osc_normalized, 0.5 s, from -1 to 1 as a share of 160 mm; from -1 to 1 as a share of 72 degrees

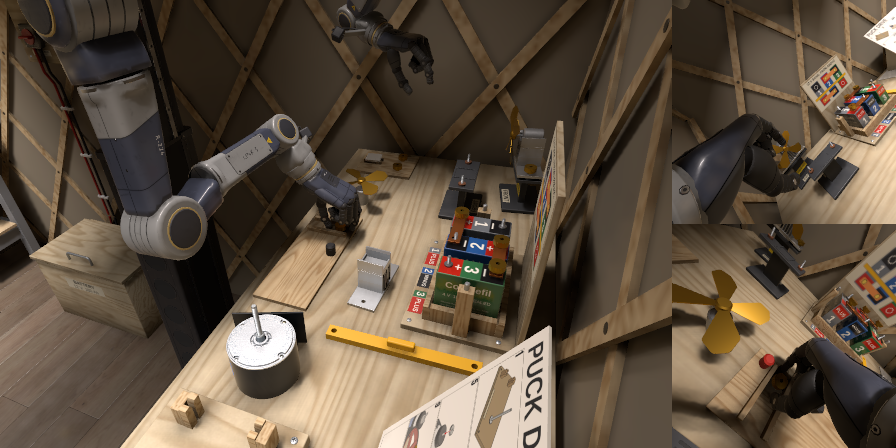R 265 97 25, 0 0 -100, 98 18 0, 21, tips 15 21 124, 16 72 125, 7 44 74, -10 40 66, -21 39 60. L 364 346 260, 48 -21 -85, -78 35 -52, 31, tips 15 -15 125, 15 -78 125, 6 -43 74, -10 -41 66, -22 -39 59. Base. Camera 579 -625 574, -34 75 -57, 92 38 -5

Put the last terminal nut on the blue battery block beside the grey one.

[-0.001, 0.001, -0.003, 0.000, 0.000, 0.000, 0.71, 0.000, 0.032, 0.000, 0.000, -0.034, 0.000, 0.000, 0.000, 0.000, 0.000, 0.000, 0.000, 0.000, 0.000, 0.000, 0.000, 0.000, 0.000, 0.000, 0.000, 0.000, 0.37, 0.000, 0.000, 0.000, 0.000, 0.000, 0.000, 0.000, 0.000, 0.000, 0.000, 0.000, 0.000, 0.000, 0.000, 0.000, 0.000, 0.000, 0.000]
